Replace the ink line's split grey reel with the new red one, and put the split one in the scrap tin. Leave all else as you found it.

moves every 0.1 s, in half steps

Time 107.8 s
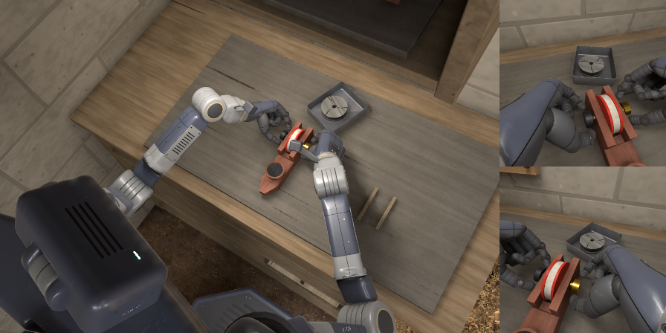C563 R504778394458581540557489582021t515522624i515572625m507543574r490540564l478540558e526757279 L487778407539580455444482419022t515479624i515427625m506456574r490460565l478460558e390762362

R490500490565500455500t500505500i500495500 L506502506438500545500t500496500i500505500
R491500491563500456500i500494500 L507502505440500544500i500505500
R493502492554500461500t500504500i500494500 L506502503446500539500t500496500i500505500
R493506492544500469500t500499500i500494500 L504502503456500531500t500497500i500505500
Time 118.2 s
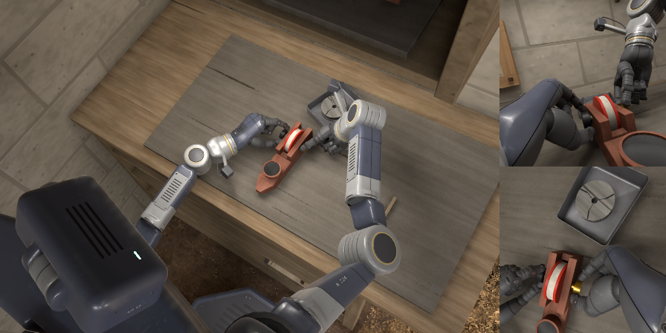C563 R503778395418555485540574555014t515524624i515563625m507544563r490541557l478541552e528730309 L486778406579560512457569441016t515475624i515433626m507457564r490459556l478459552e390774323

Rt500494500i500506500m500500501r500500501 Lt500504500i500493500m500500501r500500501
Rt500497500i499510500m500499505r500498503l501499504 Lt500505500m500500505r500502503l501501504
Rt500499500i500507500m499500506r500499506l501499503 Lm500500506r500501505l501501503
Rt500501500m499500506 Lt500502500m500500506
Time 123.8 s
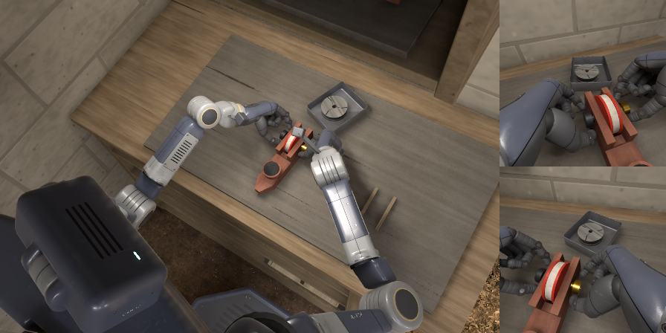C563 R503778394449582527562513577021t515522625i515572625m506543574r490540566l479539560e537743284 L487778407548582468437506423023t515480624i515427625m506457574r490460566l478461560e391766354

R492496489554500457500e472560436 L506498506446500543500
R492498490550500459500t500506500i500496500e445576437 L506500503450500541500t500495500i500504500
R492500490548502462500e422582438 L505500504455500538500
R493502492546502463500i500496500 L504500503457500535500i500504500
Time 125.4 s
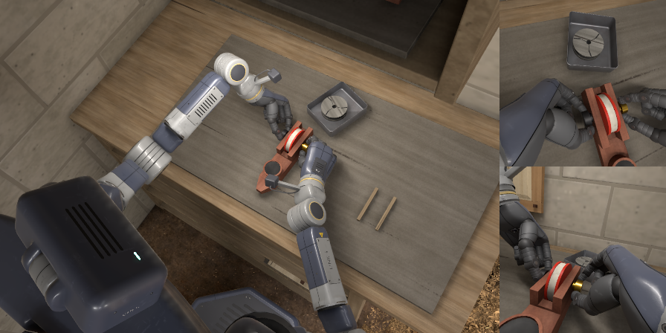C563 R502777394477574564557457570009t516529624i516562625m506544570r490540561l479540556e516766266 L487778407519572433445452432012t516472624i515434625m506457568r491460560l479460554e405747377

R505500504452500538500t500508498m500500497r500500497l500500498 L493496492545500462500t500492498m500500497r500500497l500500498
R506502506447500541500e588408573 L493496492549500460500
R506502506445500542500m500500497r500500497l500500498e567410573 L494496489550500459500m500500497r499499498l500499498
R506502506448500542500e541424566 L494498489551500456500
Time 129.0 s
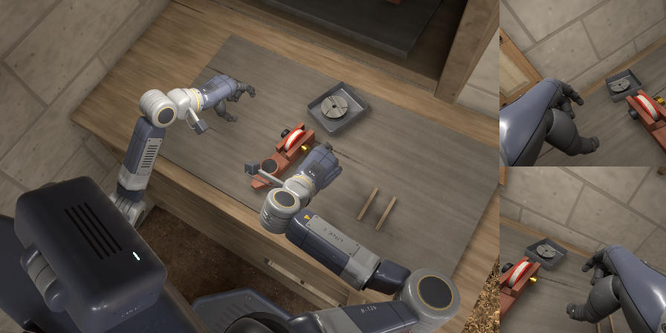C563 R508751368509591540566465566040t515509624i515584625m506543574r490540566l479539560e549721284 L464751413539591510434536435039t515491624i515416625m506457574r490460566l479461560e385767351

hold
hold
hold
hold
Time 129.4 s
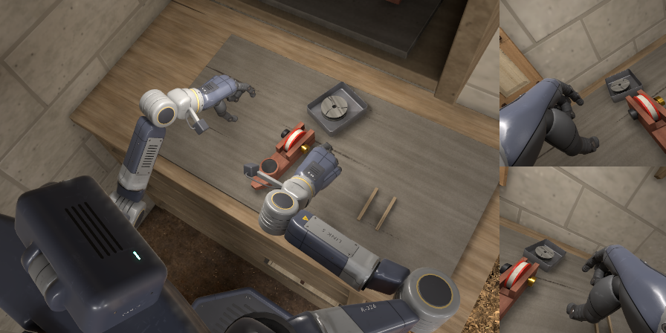C563 R508751369510591540566464566040t515509624i515584625m506543574r490540566l479539560e549721284 L464751413539591510433536435039t515491624i515416625m506457574r490460566l479461560e385767351

hold
L499498498
hold
hold
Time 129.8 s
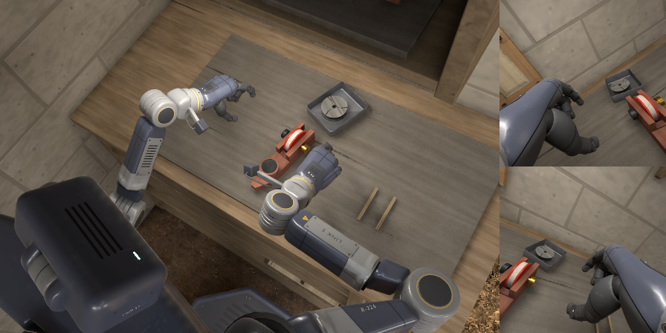C563 R508751369510591540566464566040t515509624i515584625m506543574r490540566l479539560e549721284 L464751413539591510433536435039t515491624i515416625m506457574r490460566l479461560e385767351

hold
hold
hold
hold
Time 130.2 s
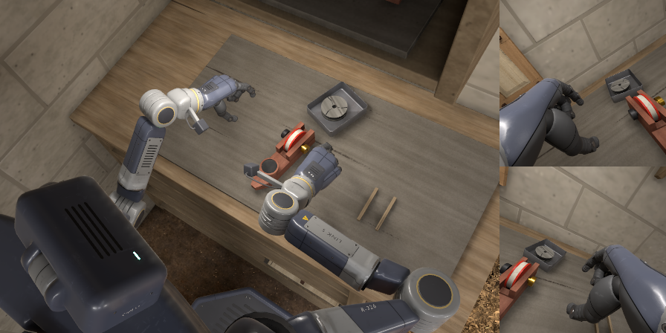C563 R508751369510591540566464566040t515509624i515584625m506543574r490540566l479539560e549721284 L464751413539591510433536435039t515491624i515416625m506457574r490460566l479461560e385767351

done
